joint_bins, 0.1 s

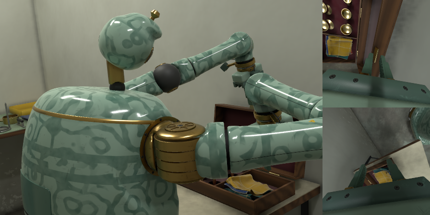R joints 103 45 -80 122 124 -119 46, 468 -172 198, 23 -1 -97, -92 33 -22, 55. L joints 112 -5 -64 17 101 -115 -31, 711 110 289, 26 0 -96, 96 0 26, 18. Torso joints 261. Base. Camera -365 -807 586, 58 79 -21, 80 -60 -8

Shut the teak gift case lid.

128 128 128 128 128 128 128 127 128 125 127 122 126 132 123 41 128 128 128 128
